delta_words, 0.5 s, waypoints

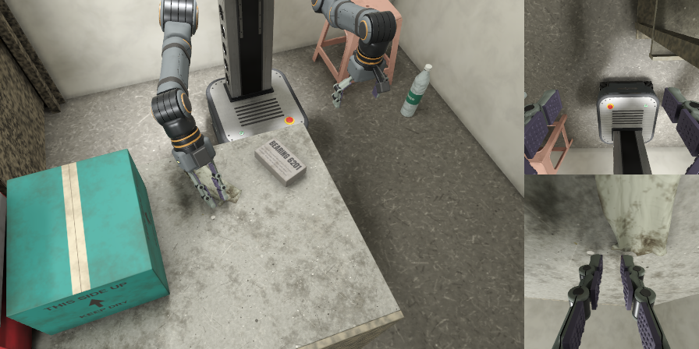R -103 773 443, 34 84 -42, 78 0 63, 21. L 260 762 738, 0 100 0, -95 0 -32, 106. Camera 1590, 1 84 55, 100 -1 0

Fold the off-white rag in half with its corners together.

R left 1 down 5 L right 0 tipaway 0
